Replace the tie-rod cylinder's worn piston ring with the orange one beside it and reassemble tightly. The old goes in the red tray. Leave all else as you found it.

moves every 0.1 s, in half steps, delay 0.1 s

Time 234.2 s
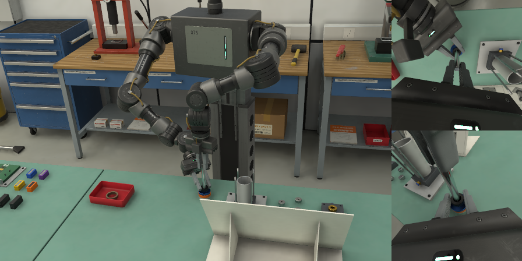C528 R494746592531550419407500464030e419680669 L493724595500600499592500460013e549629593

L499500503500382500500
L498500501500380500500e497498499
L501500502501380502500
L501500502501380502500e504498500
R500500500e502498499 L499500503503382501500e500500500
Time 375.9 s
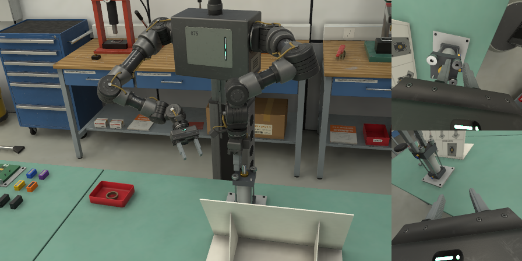C528 R484726619531550419407500464058e398672678 L525717581500600500518500598028e580623591

L500500500500376500500
L501500502500376500500e506506499
L501500502500376500500e498498501
L500498500500376500500
L500498500500384500500e500502500
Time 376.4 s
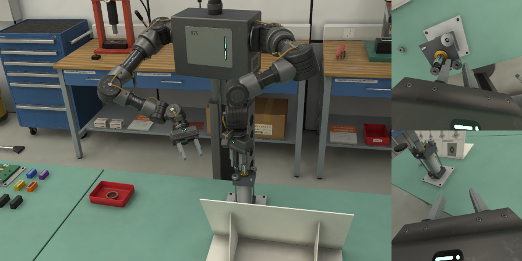C528 R484726619531550419407500464058e398672678 L526717582500600500424500565028e580623591

L500500500500422500500
L500500500500466500500
hold
L501500502500500500471
hold
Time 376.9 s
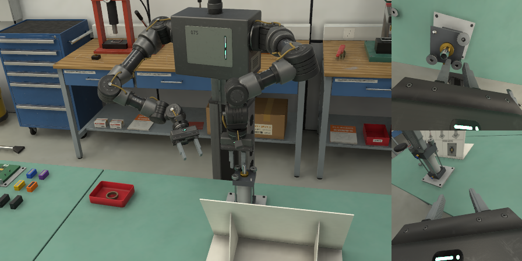C528 R484726619531550419407500464058e398672678 L525717581500600500403500525028e580624591

hold
hold
L500500500500508500500
L500500500500546500500
L500500500500590500500
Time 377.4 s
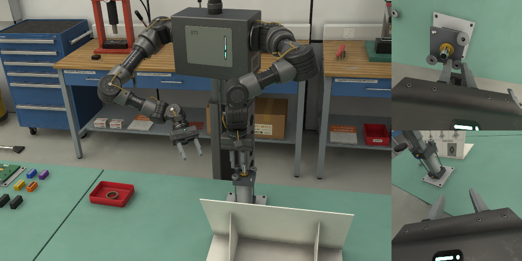C528 R484726619531550419407500464058e398672678 L525717581500600500404500529023e580624591

L500500500500616500500
L500500500500624500500e492482501
L500500500500624500500
L500500500500624500500
L500500500500624500500e490478502
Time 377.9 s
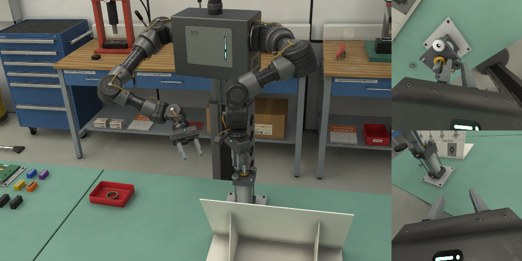C528 R484726619531550419407500464058e398672678 L525717582500600500469500595023e579621591

L500500500500624500500
L500500500500624500500
L500500500500624500500
L502500499500626500500e488478503
L502500499500626500500e490486502
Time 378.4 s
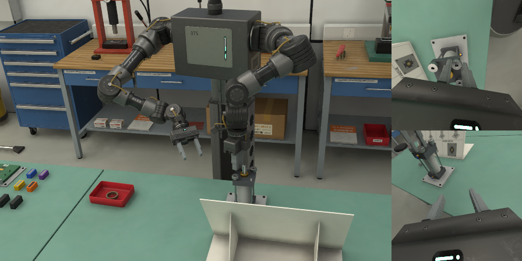C528 R484726619531550419407500464058e398672678 L525717582500600500566500575023e577616591

L502500499499626498500e494496501
L500500500499626498500
L500500500500624500500e502504499
L499500498500624500500
L499500498500624500500
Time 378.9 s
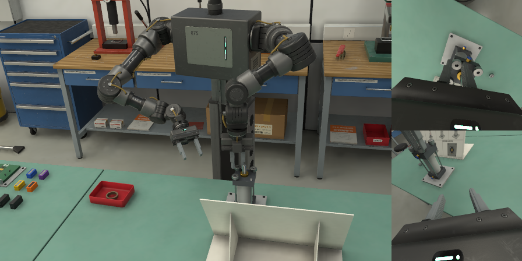C528 R484726619531550419407500464058e398672678 L525717582500600500598500480023e576614592

L499500498500626500500e500500500
L499500498500624500500
L499500498500624500500e506502499
L499500498500624500500e502504499
L500500500500624500500
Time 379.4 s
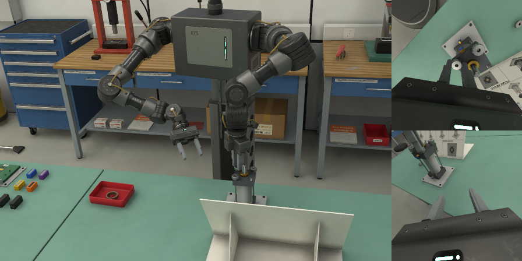C528 R484726619531550419407500464058e398672678 L525717582500600500532500405023e576614592

L500500500500624500500e500500500
L500500500501624502500
L500500500501626502500
L500500500500616500500
L500500500500578500500
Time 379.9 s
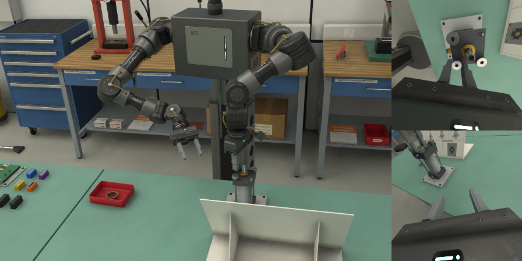C528 R484726619531550419407500464058e398672678 L525717581500600500435500424023e576614592

L500500500500534500500
hold
hold
L500500500500500500510
L500500500500500500506
hold
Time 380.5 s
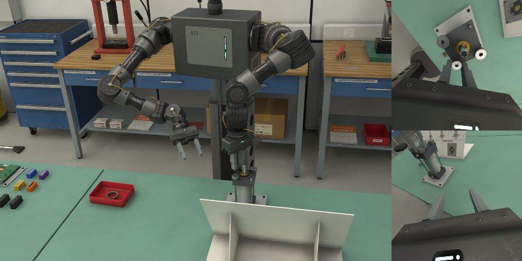C528 R484726619531550419407500464058e398672678 L525717581500600500418500442023e575612592

hold
L498500501500492500500
L498498501500454500500
L500498500500410500500
L502498499500384500500
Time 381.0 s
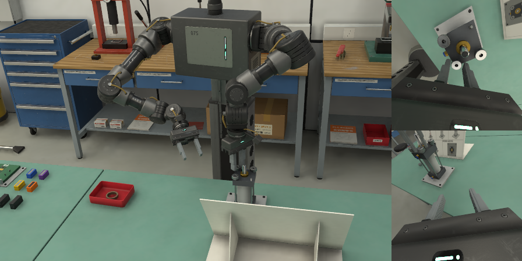C528 R484726619531550419407500464058e398672678 L525717581500600500425500434029e575613592

L500500500500376500500
L500500500500374500500
L501500502500376500500
L500498500500376500500e508516499
L500500500500376500500
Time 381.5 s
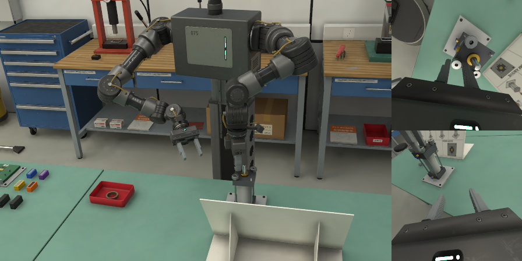C528 R484726619531550419407500464058e398672678 L525717581500600500516500401029e579618591

L500500500499376498500
L501500502499376498500e504516498
L500500500500376500500
L500500500500376500500
L500500500500376500500e500496500
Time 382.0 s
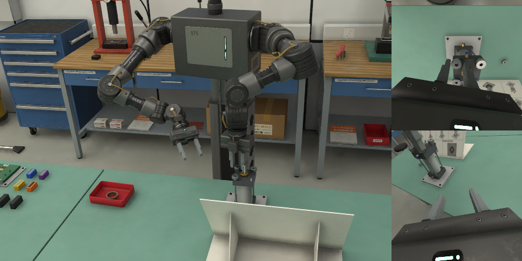C528 R484726619531550419407500464058e398672678 L525717581500600500593500464029e580622591

L500500500500376500500
L501500502500376500500
L499500503500376500500e500502500
L500498500500376500500e494490501
L500500500500376500500
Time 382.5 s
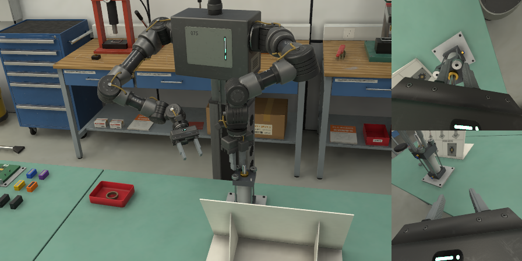C528 R484726619531550419407500464058e398672678 L525717582500600500578500562029e580624591

L500500500500376500500e500498500
L500500500500376500500e500498500
L500498500500376500500
L498500501500376500500e502506499
L500500500500376500500e500496500
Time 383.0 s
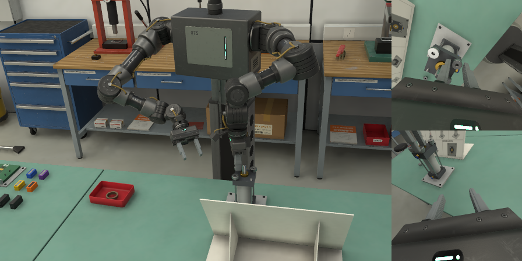C528 R484726619531550419407500464058e398672678 L525716581500600500486500599029e580623591

L500500500500376500500
L500498500500376500500e500506500
L501500502500382500500
L500500500500422500500
L501502502
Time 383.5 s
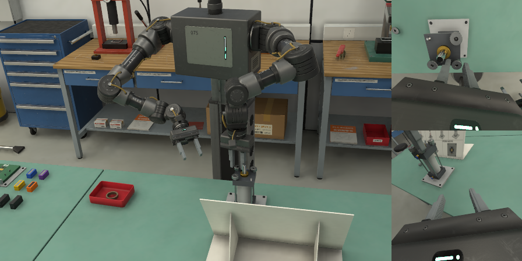C528 R484726619531550419407500464058e398672678 L525716581500600500408500539029e580624591

hold
L500500500500500500471
hold
hold
hold
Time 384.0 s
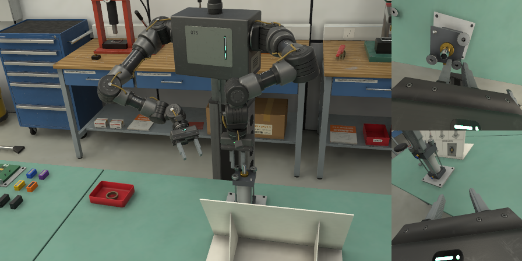C528 R484726619531550419407500464058e398672678 L525717581500600500403500524023e581625591

L501500502500508500500
L501500502500546500500
L501500502500590500500e498484501
L501500502500618500500
L501500502502624499500
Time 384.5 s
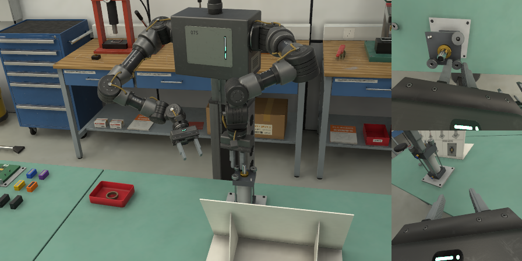C528 R484726619531550419407500464058e398672678 L525717581500600500414500551023e580624591

L501500502502624499500e494480501
L500500500500626500500
L500500500500624500500
L502500499500624500500e490478502
L502500499500624500500
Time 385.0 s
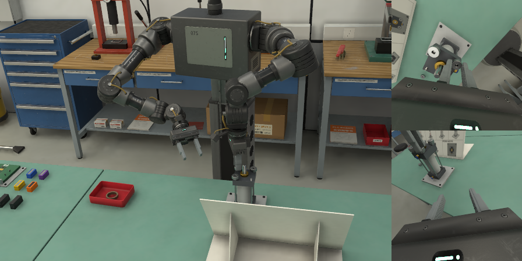C528 R484726619531550419407500464058e398672678 L525717582500600500500500600023e579620591

L502500499500624500500
L502500499499624498500
L502500499499624498500e484478503
L502500499500624500500e492488501
L501500497500626500500
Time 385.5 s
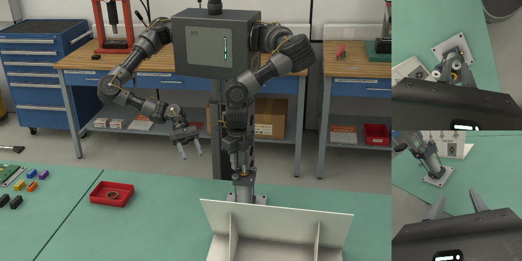C528 R484726619531550419407500464058e398672678 L525717582500600500586500551023e576615591

L499500498500624500500
L499500498500624500500e502504499
L499500498498624501500
L499500498498624501500
L499500498498624501500e500502500
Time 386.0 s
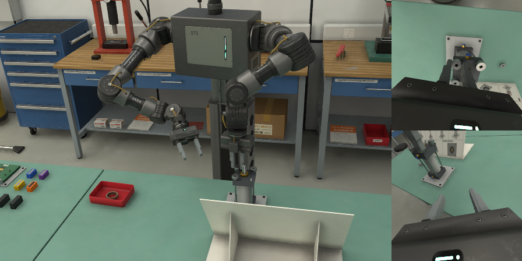C528 R484726619531550419407500464058e398672678 L525717582500600500587500451023e576614592

L499500498500626500500
L499500498500626500500e502508499
L499500498500624500500
L500500500500624500500
L500500500500626500500e500500500
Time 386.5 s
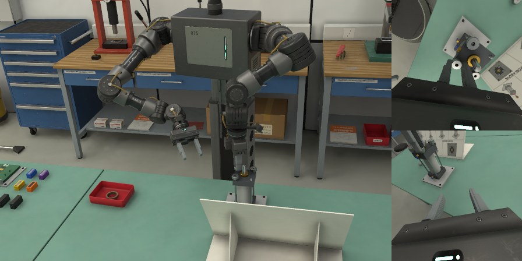C528 R484726619531550419407500464058e398672678 L525717582500600500502500400023e576615592

L500500500500628500500
L500500500500620500500
L500500500500582500500
L498500501500538500500
L500500500
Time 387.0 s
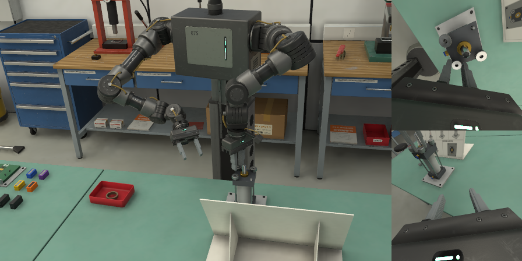C528 R484726619531550419407500464058e398672678 L525717582500600500421500438023e576613592

hold
hold
L500500500500502500510
L500500500500502500506
hold
hold
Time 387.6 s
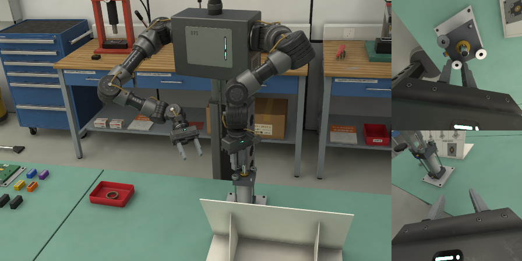C528 R484726619531550419407500464058e398672678 L525717582500600500419500442026e575613592

L500490500
L500476500
L506456498500484500500
L512442493500458500500
L530444483500436500500
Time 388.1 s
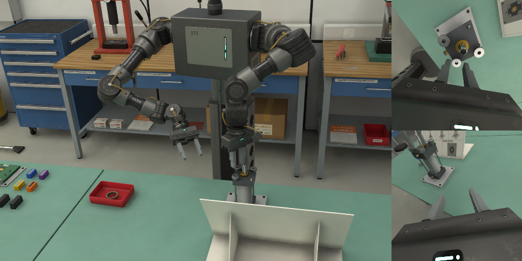C528 R484726619531550419407500464058e398672678 L526713581500600500420500440029e576610592

L548466471500426500500
L572496459500424500500
L585522449500424500500
L594542445500426500500
L594552445500426500500
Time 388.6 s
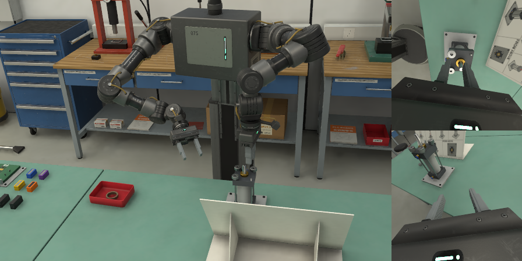C528 R484726619531550419407500464058e398672678 L538707574500600500467500406029e589610594

L592556446500426500500
L590558446500424500500
L588562447499424498500
L587566448499424498500
L580574453497426499500
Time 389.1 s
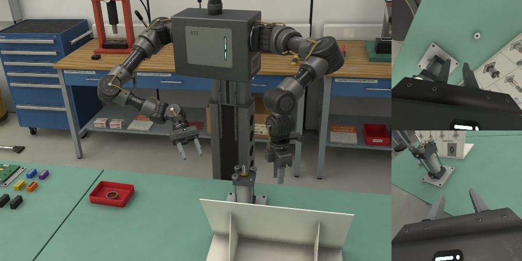C528 R484726619531550419407500464058e398672678 L561721560500600501530501405029e601622595

L572582459498426501500
L556586468498426501500
L538584477500426500500
L520570485497426499500
L506548493497426499500
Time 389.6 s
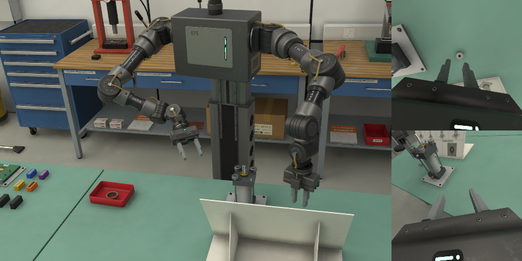C528 R484726619531550419407500464058e398672678 L577740551500600501580501441029e603637596

L501524497497442499500
L500510500500468500500
L500504500500490500500
L498502501
hold
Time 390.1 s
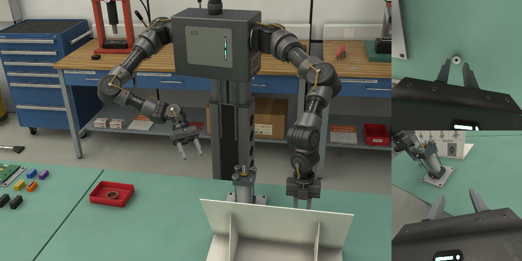C528 R484726619531550419407500464058e398672678 L578747550500600500597500476029e601644596

hold
hold
L500508500
L498516501
L498528501
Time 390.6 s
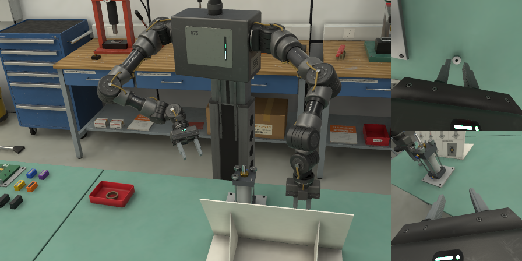C528 R484726619531550419407500464058e398672678 L578748550500600500597500476029e601644596

L497532499
L498528501
L500516500
L500508500
hold
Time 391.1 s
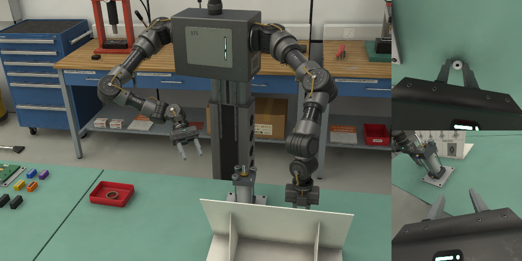C528 R484726619531550419407500464058e398672678 L577754550500600500597500476029e598648596

L501504502
hold
L500500500500500500471
hold
hold
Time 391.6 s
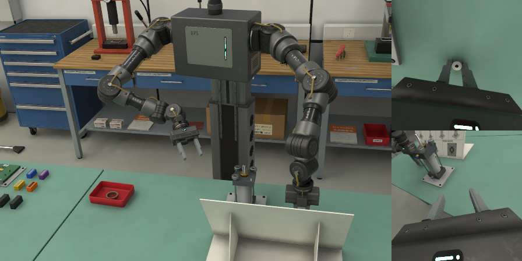C528 R484726619531550419407500464058e398672678 L577754550500600500597500476024e598649596

hold
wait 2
L500482500500458500500e506488499
L498462501500416500500
L493434503500388500500
L484418509500386500500
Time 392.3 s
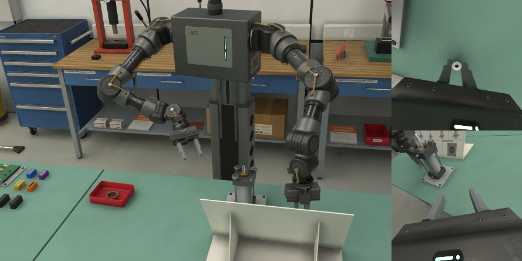C528 R484726619531550419407500464058e398672678 L577750550500600500599500511023e600647596

L472408510500386500500
L461410515500388500500
L447416518502386499500e495456493
L437424520502386499500e480442489
L428432524502386499500e466428486
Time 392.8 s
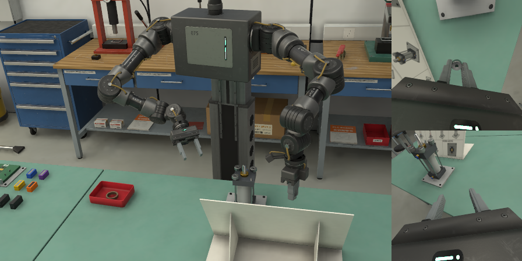C528 R484726619531550419407500464058e398672678 L569729553500600500549500587023e605639597

L425438528500386500500e466436486
L423442528501386502500e460440487
Re498494496 L420446527501384502500e455448486
L419448528501386502500e448454490
L421456529502386499500e451464493
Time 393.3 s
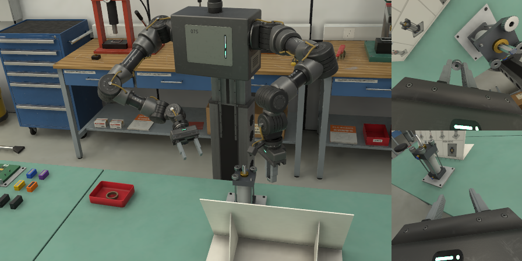C528 R484726619531550419407500464058e398671678 L550715559500600500457500590023e596624594

L428464524500386500500e454468494
L441488521500390500500e458484494
L462516514501406502500e469510494
L483536505501432502500e487526495
L496538500501462502500
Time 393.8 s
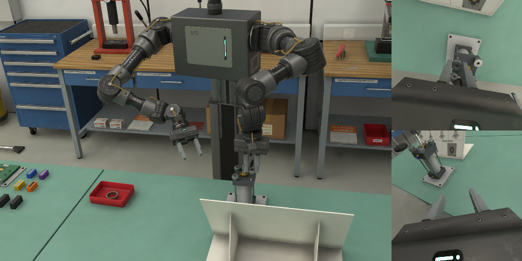C528 R484726619531549419407500464058e398672677 L536711564500600500403500525023e586619592

L500530500500484500500
L500516500
L499508503
hold
hold
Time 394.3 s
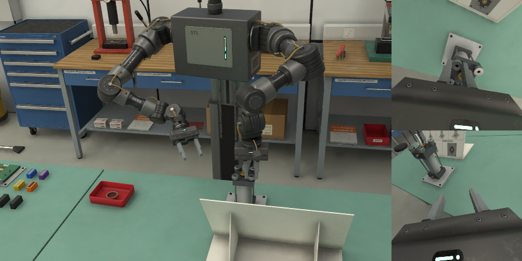C528 R484726619531550419407500464058e398672677 L536717564500600500401500514023e585623591

L500500500500546500500
L500500500500594500500
L500500500500622500500e492476501
L500500500500624500500
L500500500500624500500
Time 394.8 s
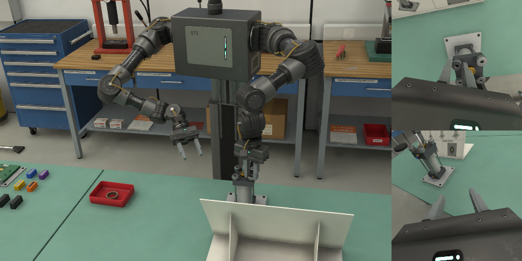C528 R484726619531550419407500464058e398672677 L536717564500600500425500566023e584621591

L500500500500626500500
L500500500500626500500
L500500500500624500500
L500500500500624500500e500498500
L500500500500624500500
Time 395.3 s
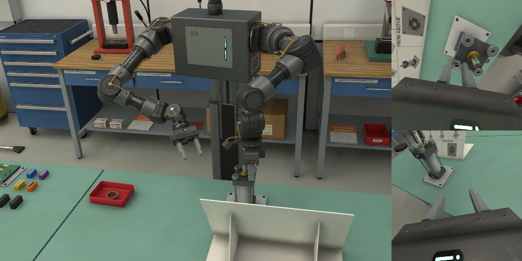C528 R484726619531550419407500464058e398672677 L536717564500600500520500598023e582617592

L500500500500624500500e502504499
L500500500500626500500
L500500500500624500500e502506499
L500500500500626500500
L500500500500626500500e504504500
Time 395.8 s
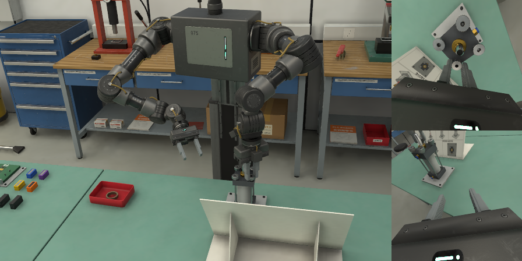C528 R484726619531550419407500464058e398672677 L536717564500600500595500533023e582617592

L500500500500624500500
L500500500500624500500e504504500
L500500500500624500500
L500500500500624500500e500500500
L500500500500624500500e502504499
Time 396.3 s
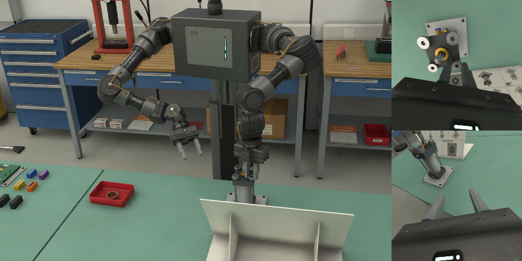C528 R484726619531550419407500464058e398672677 L536717564500600500576500435023e582617592

L500500500500626500500
L500500500500624500500e500500500
L500500500500624500500e500500500
L500500500500624500500e502508499
L500500500500626500500
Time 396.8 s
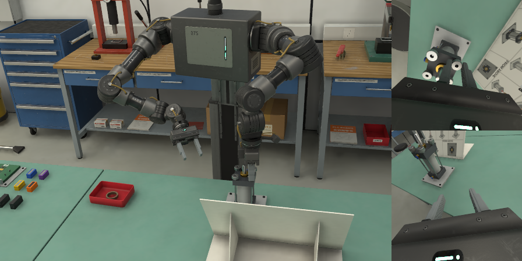C528 R484726619531550419407500464058e398672677 L536717564500600500482500402023e582617592

L500500500500618500500
L500500500500578500500
L500500500500536500500
hold
hold
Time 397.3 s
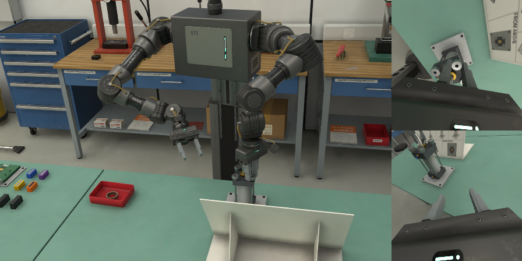C528 R484726619531550419407500464058e398672677 L536717564500600500425500434023e581616592

hold
L500500500500500500510
L500500500500500500506
hold
hold
hold
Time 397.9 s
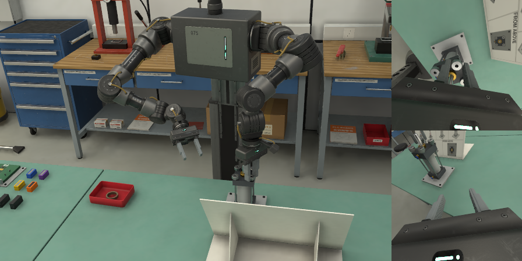C528 R484726619531550419407500464058e398672677 L536717564500600500425500434029e581616592

L500500500
L500500500500474500500
L500498500500430500500
L500498500500394500500
L500498500500380500500
L500498500500376500500
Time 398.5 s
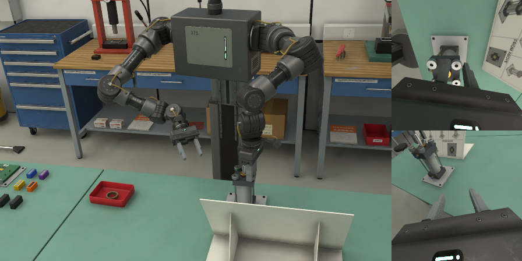C528 R484726619531550419407500464058e398672677 L536717564500600500465500406029e583618592

L500498500500376500500
L501500502500376500500e506516499
L501500502500376500500
L500500500500376500500
L500500500500376500500e500512500
